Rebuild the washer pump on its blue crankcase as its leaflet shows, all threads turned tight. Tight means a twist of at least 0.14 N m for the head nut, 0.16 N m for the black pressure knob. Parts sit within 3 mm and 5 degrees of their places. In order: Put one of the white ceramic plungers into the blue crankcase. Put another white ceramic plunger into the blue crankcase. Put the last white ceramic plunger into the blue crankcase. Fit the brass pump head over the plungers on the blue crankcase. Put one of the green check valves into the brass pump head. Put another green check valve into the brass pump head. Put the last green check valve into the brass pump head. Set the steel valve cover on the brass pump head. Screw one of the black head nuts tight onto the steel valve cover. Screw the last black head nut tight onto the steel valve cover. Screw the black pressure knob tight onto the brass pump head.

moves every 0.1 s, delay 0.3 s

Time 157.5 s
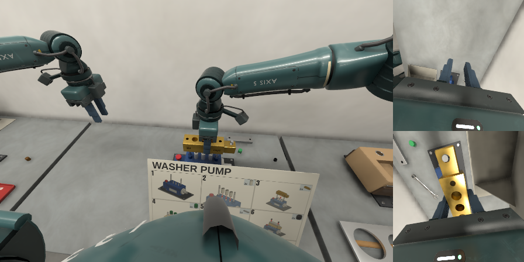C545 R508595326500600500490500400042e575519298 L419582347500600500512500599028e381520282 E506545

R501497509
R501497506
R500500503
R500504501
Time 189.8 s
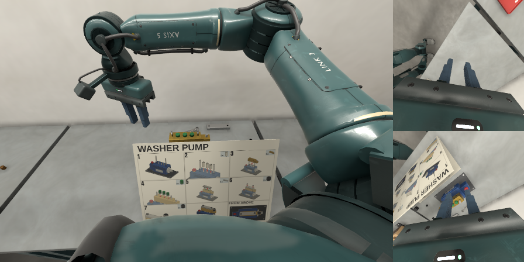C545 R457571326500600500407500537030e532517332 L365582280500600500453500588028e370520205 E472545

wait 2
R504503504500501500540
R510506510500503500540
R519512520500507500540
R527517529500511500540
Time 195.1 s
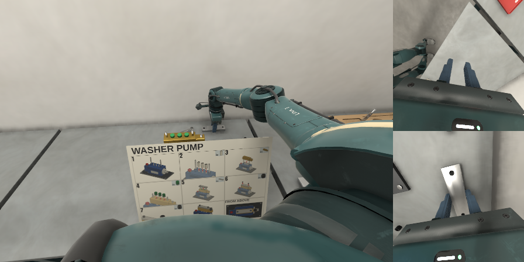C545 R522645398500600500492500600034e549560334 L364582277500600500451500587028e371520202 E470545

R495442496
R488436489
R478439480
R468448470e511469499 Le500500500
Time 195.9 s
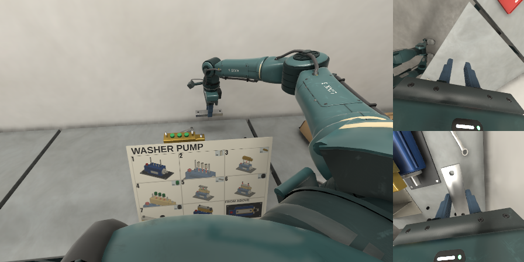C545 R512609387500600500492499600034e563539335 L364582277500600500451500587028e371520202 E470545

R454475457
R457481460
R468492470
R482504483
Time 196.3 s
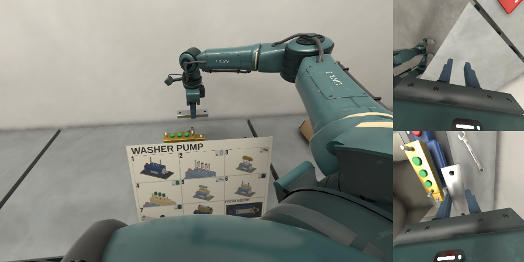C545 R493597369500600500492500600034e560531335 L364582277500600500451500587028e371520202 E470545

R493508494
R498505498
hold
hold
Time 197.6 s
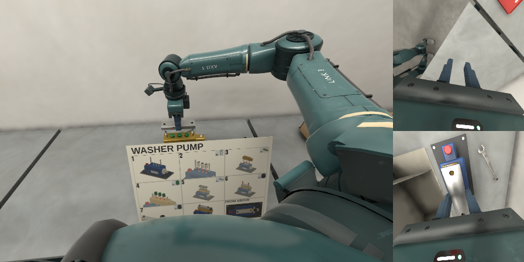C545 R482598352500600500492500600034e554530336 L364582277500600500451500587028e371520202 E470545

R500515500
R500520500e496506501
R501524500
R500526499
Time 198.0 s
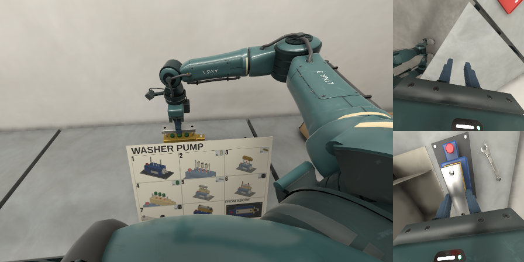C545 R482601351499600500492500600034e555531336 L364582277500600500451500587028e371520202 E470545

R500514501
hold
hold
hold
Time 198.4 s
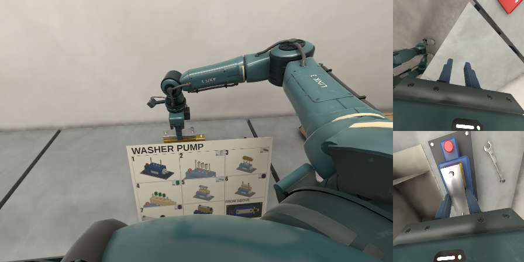C545 R482608351501600500492500600034e554534336 L364582277500600500451500587028e371520202 E470545

R500502501500500499500
R501502501500500497500
hold
hold
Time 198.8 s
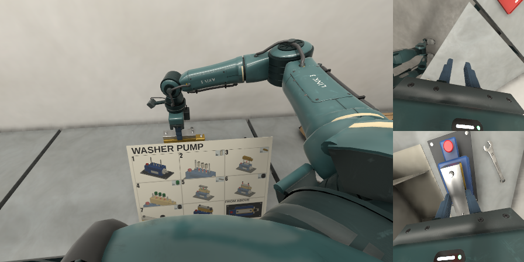C545 R482608351502600501492500600034e552534337 L364582277500600500451500587028e371520203 E470545

R500502500500500499512
hold
hold
R500500500
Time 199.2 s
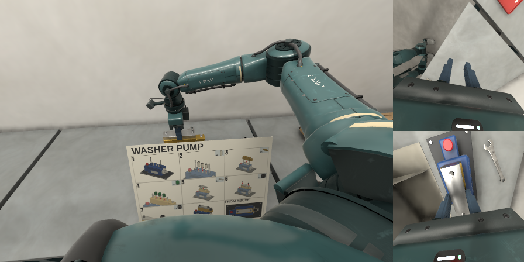C545 R482609351503600501492500600034e551534337 L364582277500600500451500587028e371520202 E470545

R500498500
R500493500
R501485500
R507472502500496500500
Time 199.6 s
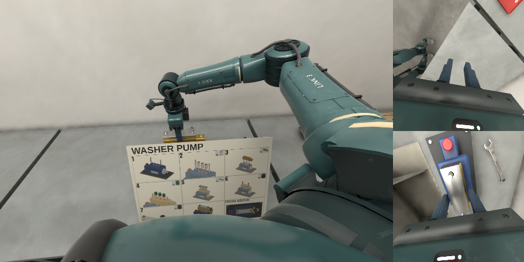C545 R482609351504600501492500600046e551534337 L364582277500600500451500587028e371520202 E470545

R515465506500489501500
R533477511499476501500
R549496516499463500500
R558513520499455500500
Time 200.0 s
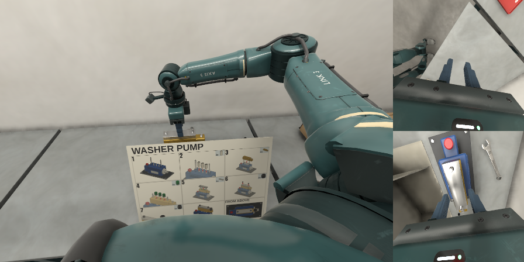C545 R484600352504600501488499599046e553531336 L364582277500600500451500587028e371520202 E470545

R559523520499452501500e546511486
R559527519499451501500e544509483
R559527519499451500500e539510482
R559526519499451500500
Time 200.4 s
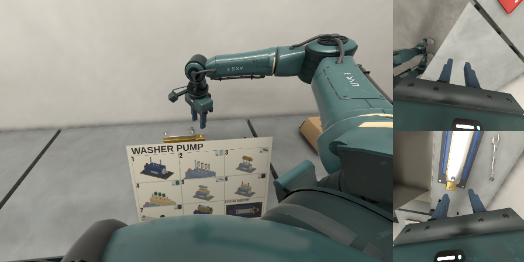C545 R507602360502600502432500573046e575532331 L364582277500600500451500587028e371520202 E470545

R559526519499450500500
R558526519499451500500
R556526518499452500500
R553527518499453500500
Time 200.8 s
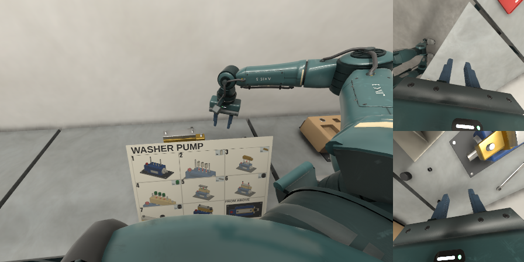C545 R532612368500600501401500511046e590536323 L364581277500600500451500587028e371520202 E470545

R550530517500455500500
R539533513500463500500
R527534508500473500500e495507504
R513528504500484500500
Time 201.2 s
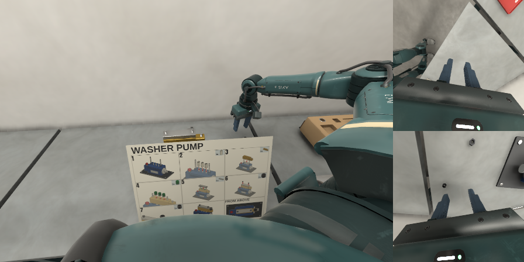C545 R553622375500600500412500453046e595539320 L364581277500600500451500587028e371520202 E470545

R505520502500493499500
R501511500
hold
hold
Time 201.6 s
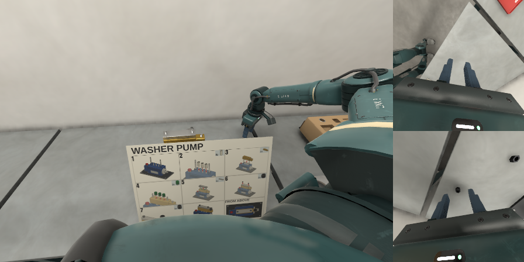C545 R562636378500600500432500426046e594543320 L364582277500600500451500587028e371520202 E470545

hold
R499504501500500500485
R499508503500499500500
R498513503
R499516503
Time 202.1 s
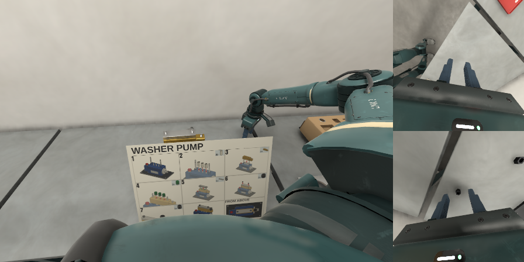C545 R563637378500600500433500426046e593544321 L364582277500600500451500587028e371520202 E470545

R499515501500499500500
R500510501
R500505500
hold
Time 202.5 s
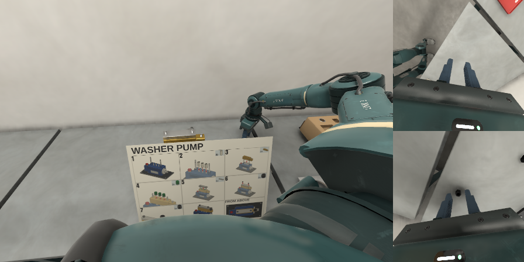C545 R562643379500600500433500425031e590547323 L364582277500600500451500587028e371520202 E470545

R500500500
hold
R500500500500500500469
hold
hold
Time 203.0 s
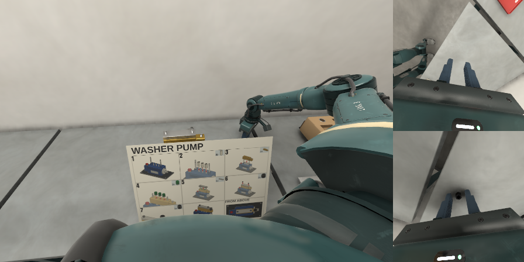C545 R562645379500600500434500425031e589548323 L364582277500600500451500587028e371520202 E470545

hold
hold
hold
R500499500
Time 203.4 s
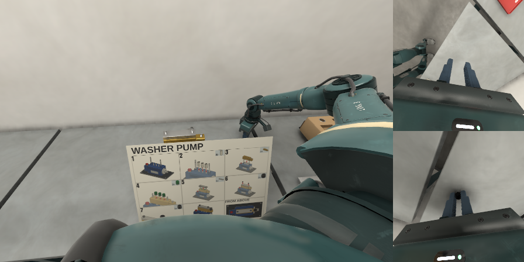C545 R562645379500600500434500425013e589548323 L364582277500600500451500587028e371520202 E470545

R500492500
R499484499500498500500
R494474497500489500500
R487467495500478501500
R477465492500465501500
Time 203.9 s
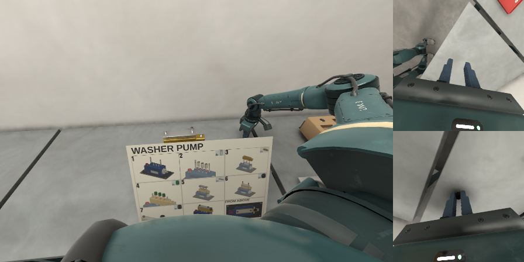C545 R562643379500600500434500425012e590547323 L364582277500600500451500587028e371520202 E470545

R470467489500455500500
R465470486499449500500e498488503
R463472485499448500500
R461474485499447500500
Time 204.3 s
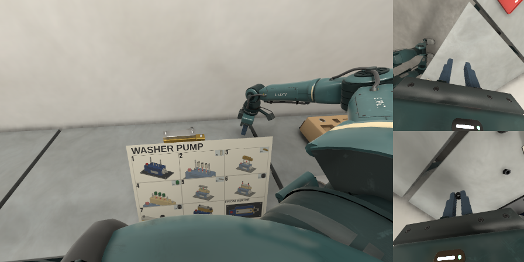C545 R555630376500600501468500405012e594542320 L364582277500600500451500587028e371520202 E470545

R460475485499447500500
R460475485499447500500
R460475485499447501500
R461475485499447501500
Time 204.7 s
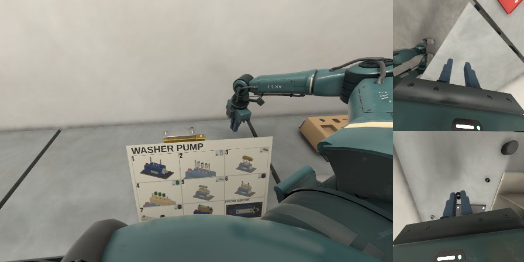C545 R539618370500600500543500410012e593538322 L364582277500600500451500587028e371520202 E470545

R461475485500447501500e480488511
R461475485500447500500
R460474484499448500500
R460475484499448500500
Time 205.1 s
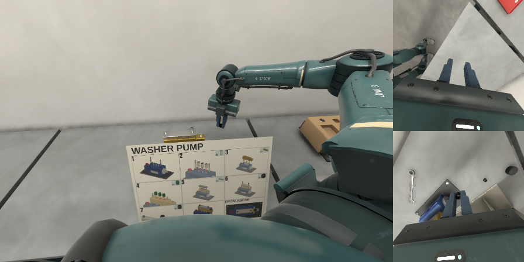C545 R521606363500600500597500474012e585534327 L364582277500600500451500587028e371520202 E470545

R461478485499449500500
R465483487500457500500
R469489488500467501500
R480500492500479501500
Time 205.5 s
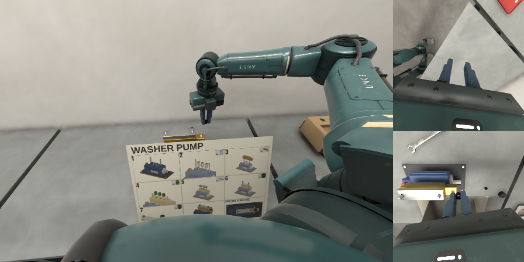C545 R504595356501600500588500548012e574530331 L364581277500600500451500587028e371520202 E470545

R490509496499489500500
R497509499500495500500
hold
hold
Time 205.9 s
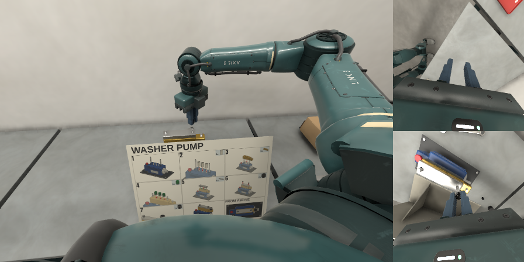C545 R495594352500600500566500575012e567530334 L364581277500600500451500587028e371520202 E470545

hold
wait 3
R501500501
hold
hold
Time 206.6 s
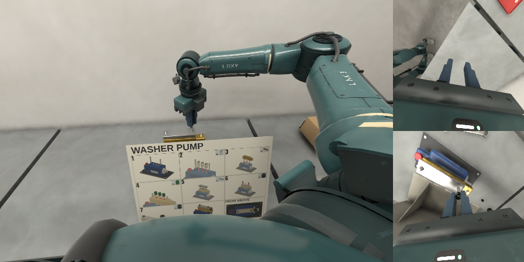C545 R495595352500600500565500576012e567530334 L364581277500600500451500587028e371520202 E470545

hold
R500506498e500497500
R501511497e498502501
R500513498e498504501
R501513500
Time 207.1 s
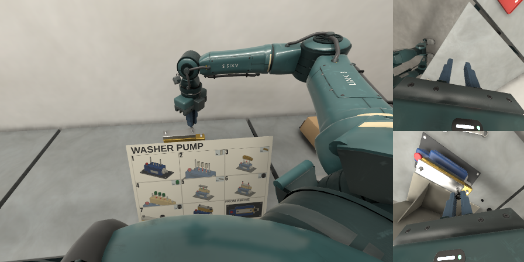C545 R495595353500600500565500576012e567530334 L364581277500600500451500587028e371520202 E470545

R500512500
R500512500
R500509500
hold
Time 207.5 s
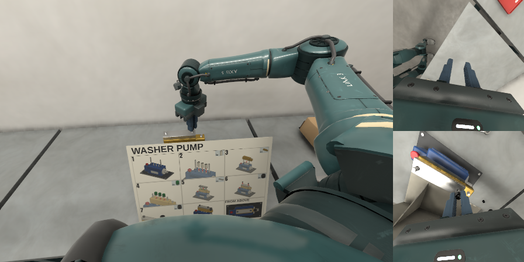C545 R495600352500600500565500576012e567532334 L364582277500600500451500587028e371520202 E470545

hold
hold
R500501500500523500500
R500501500500546500500
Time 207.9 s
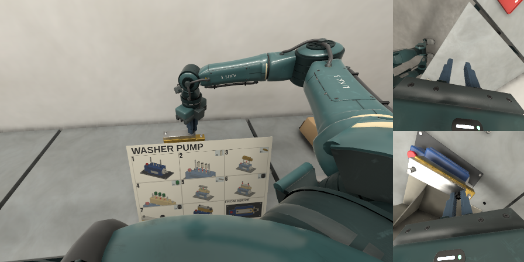C545 R495604352500600500565500576012e566533334 L364582277500600500451500587028e371520203 E470545

R500501500500557500500
R500501500500558500500e499497500
R500501500500559500500
R500501500501559500500
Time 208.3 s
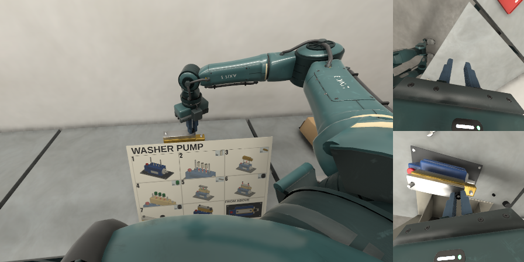C545 R495604352500600500590500543012e566533334 L364582277500600500451500587028e371520202 E470545

R500501500501558500500
R500501500500557499500
R500501500500558499500e499496500
R501501500501558499500
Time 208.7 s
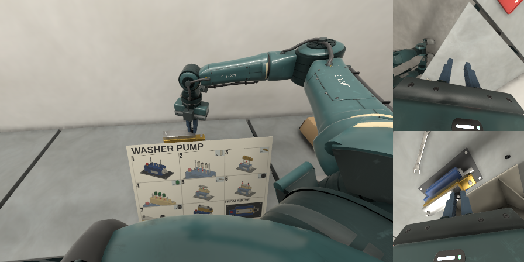C545 R495603352499600500592500461012e567533334 L364582277500600500451500587028e371520202 E470545

R501501500501558499500
R501501500500558499500
R501501500500558500500
R501501500501558499500e499497500
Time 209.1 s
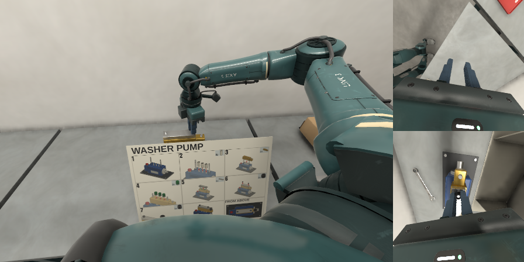C545 R495604352499600500522500403012e566532334 L364582277500600500451500587028e371520202 E470545

R501501500500557499500
R501501500500557499500
R501500499500558499500
R501500499500558500500e499496500
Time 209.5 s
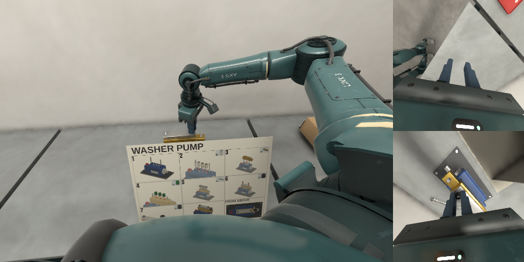C545 R495604352500600500451500413012e566532334 L364582277500600500451500587028e371520202 E470545

R501500499500558499500
R500500499500558499500
R500500499500558499500
R500500499500557499500
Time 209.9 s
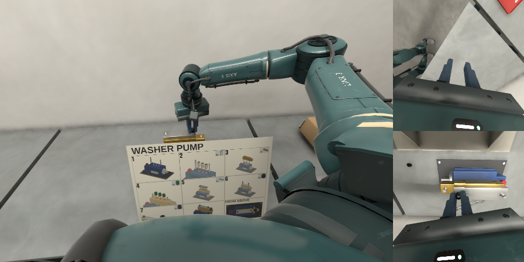C545 R495604352499600500403499478012e566531334 L364582277500600500451500587028e371520202 E470545

R500500499500557499500e498496500
R500500499500558499500
R500500499500558499500
R500500499500554499500
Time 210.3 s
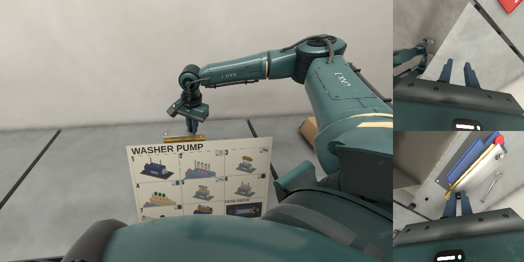C545 R495604352500600500418500557012e566531334 L364582277500600500451500587028e371520202 E470545

R500500499500534499500
R500500500500513499500
hold
hold
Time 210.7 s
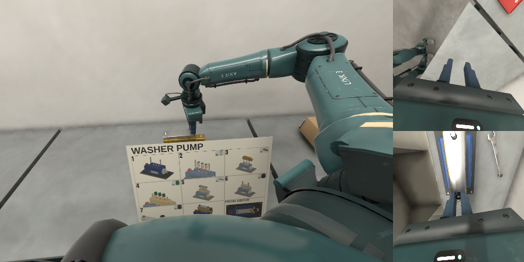C545 R495604352500600500486500599012e566530334 L364582277500600500451500587028e371520202 E470545

R500500500500500500510
R500500500500500500509
R500500500
hold
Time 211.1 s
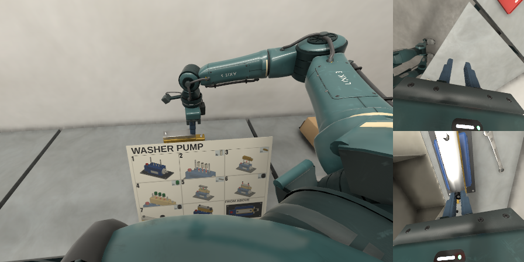C545 R495604352500600500488500599015e566530334 L364582277500600500451500587028e371520202 E470545

R500500500500496499500
R500501500500476499500
R500502500500454500500e500499500
R500502500499442500500
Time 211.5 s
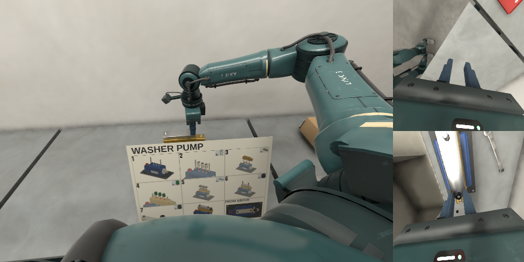C545 R495604352500600500486500599021e566530334 L364582277500600500451500587028e371520202 E470545

R500501500499440500500
R500501500500440500500
R500500500500440501500
R500500500499440500500e500500500
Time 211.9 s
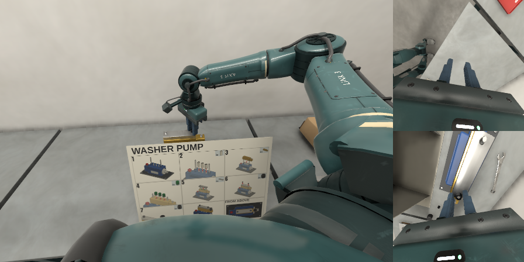C545 R495605352501600500429500571021e565530334 L364582277500600500451500587028e371520202 E470545

R500500500499440500500
R499500500500440500500
R500500500500440501500
R500500500499440500500e500500500
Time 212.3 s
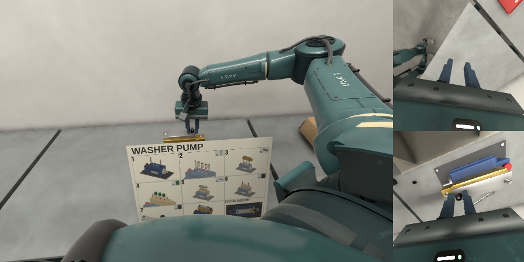C545 R495605352500600500400500491021e566532334 L364582277500600500451500587028e371520202 E470545

R500500500499440500500
R500500500500440500500
R500500500500440501500
R500500500499440500500e500499500
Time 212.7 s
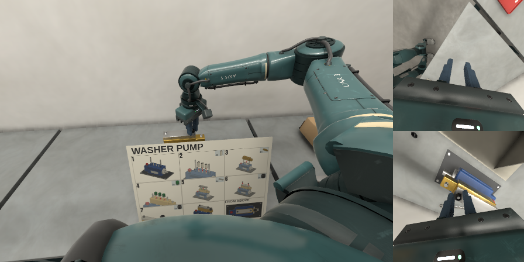C545 R495605352500600500452500412021e566532334 L364582277500600500451500587028e371520202 E470545

R500500500499440500500
R500500500500440500500
R501500500500440500500
R500500500499440500500e500500500
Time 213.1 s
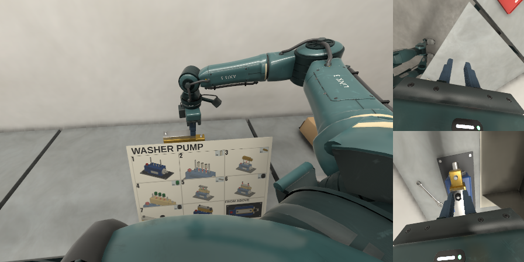C545 R495605352500600500526500403021e566533334 L364582277500600500451500587028e371520202 E470545

R500500500499440500500
R500500500500440500500
R500500500500440500500
R500500500499440500500e500500500
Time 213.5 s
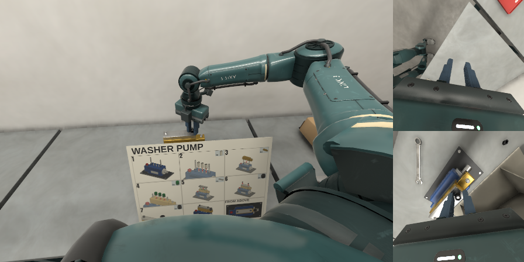C545 R495605352500600500595500468021e566533334 L364582277500600500451500587028e371520202 E470545

R500500500499444500500
R500500500499464500500
R500500500500486500500
hold
